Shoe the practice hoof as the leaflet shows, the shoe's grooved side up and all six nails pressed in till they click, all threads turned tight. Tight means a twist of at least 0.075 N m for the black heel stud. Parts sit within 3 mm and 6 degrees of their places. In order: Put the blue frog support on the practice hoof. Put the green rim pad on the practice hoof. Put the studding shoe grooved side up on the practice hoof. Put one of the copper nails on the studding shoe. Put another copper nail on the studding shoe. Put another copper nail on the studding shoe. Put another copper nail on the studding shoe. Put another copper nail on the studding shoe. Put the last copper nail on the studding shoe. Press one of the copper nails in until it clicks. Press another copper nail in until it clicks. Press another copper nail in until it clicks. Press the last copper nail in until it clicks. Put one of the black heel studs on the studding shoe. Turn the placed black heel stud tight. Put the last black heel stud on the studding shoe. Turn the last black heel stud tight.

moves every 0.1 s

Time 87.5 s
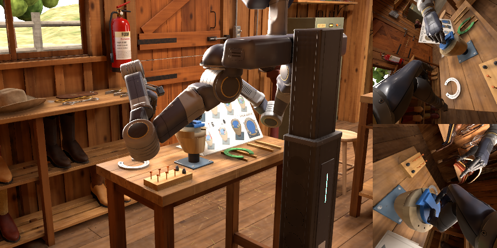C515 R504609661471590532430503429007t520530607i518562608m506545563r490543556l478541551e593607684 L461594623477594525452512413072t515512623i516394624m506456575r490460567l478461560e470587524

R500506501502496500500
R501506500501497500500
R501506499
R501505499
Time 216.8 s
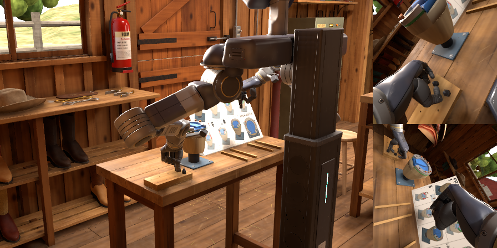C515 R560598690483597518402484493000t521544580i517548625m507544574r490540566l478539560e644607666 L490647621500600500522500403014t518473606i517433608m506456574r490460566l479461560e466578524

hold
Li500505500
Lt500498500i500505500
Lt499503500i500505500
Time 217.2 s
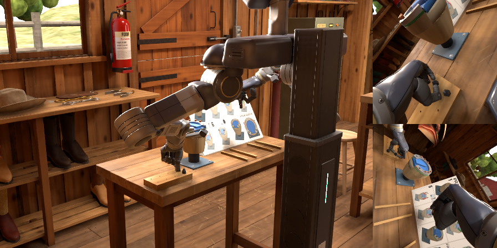C515 R559598690483597518402484493000t521544580i517548625m507544574r490540566l478539560e644607666 L490647621500600500522500403006t518469606i518439608m506456574r490460566l479461560e466578524

Lt500504500i501505500
Li501505500
Li501505500
Li500505499
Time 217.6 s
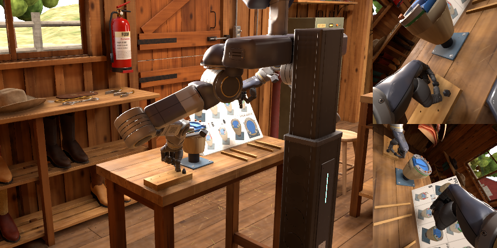C515 R559598690483597518402484493000t521544580i517548625m507544574r490540566l478539560e644607666 L490647621500600500522500403007t518473606i519445608m506456574r490460566l479461560e466578524

Lt500499500i500501499
Lt500495499i500503498m500500499r500500499l500500498
Lt500492497i501506496m500500497r500500497l501500497
Lt500493497i501507495
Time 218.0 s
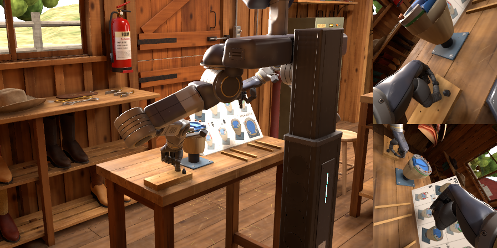C515 R559598690483597518402484493000t521544580i517548625m507544574r490540566l478539560e644607666 L490647621500600500522500403004t518469606i518444609m506456572r490460564l479461558e466578524

Lm500500497r500500497l501499497
Lm500500497r500500497
Lm500500497l501500498
Lm500500497r500500497l500500498
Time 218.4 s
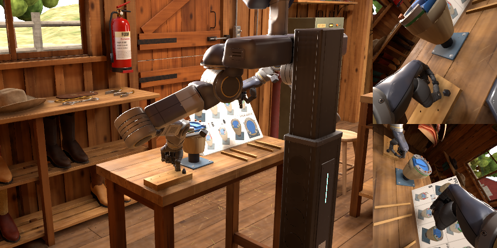C515 R559598690483597518402484493000t521544580i517548625m507544574r490540566l478539560e644607666 L490647621500600500522500403003t518468607i518443609m506456568r490460561l479460555e466578524

hold
Lm500500497r500499497l500500498
hold
L500493500t499497497m500500497r500499498l500499498e496492503
L500479500
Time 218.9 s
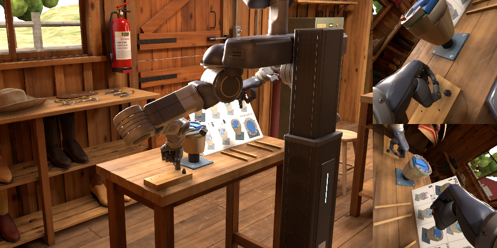C515 R559598690483597518402484493000t521544580i517548625m507544574r490540566l478539560e644607666 L490645621500600500522500403003t518468607i518443609m506456565r490459558l478460552e465577525

L500463500
L501448499m500499498r500499499l500499499
R501500499 L502439501
L504437505e489450511
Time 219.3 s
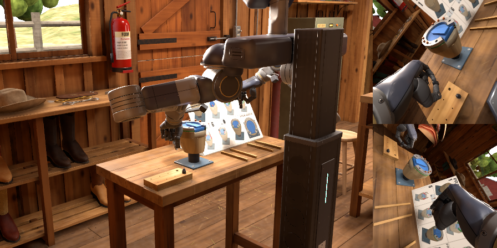C515 R559598690483597519402484493000t521544580i517548625m507544574r490540566l478539560e644607666 L490621622500600500522500403004t518468606i518443609m506455562r490458557l478459551e461562526

Re500500501 L509445517r499499499e486458529
L517458534e483473555
L522473547e483485571
L523488551e491494576
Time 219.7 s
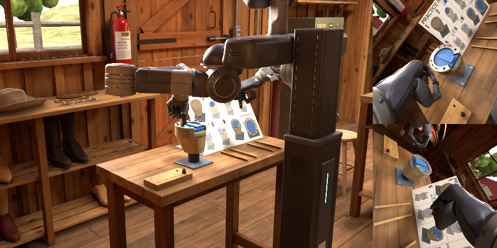C515 R559599690483597519402484493000t521544580i517548625m507544574r490540566l478539560e644607666 L497605639500600500522500402004t518468606i518443609m506455562r490458556l478458551e454548547

L520500541
L513508524
L506509509
L501504501
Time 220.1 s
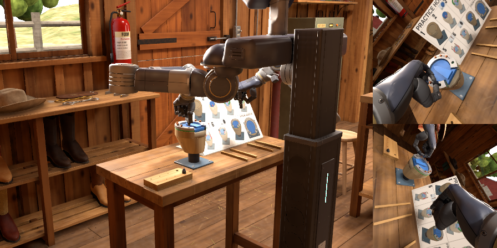C515 R560598690483597518402484493000t521544580i517548625m507544574r490540566l478539560e644607666 L502608649500600500522500403004t518468606i518443609m506455562r490458556l478458551e453550565

hold
hold
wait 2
L501500499
hold
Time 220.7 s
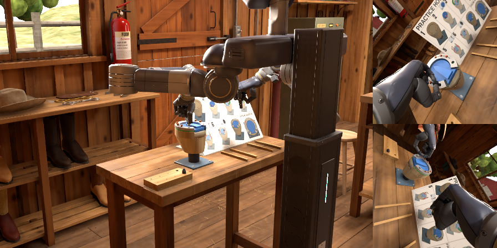C515 R560598690483597518402484493000t521544580i517548625m507544574r490540566l478539560e644607666 L501608649500600500522500403004t518468606i518443609m506455562r490458556l478458551e453550565

hold
L500503499
L500506499
L500506498
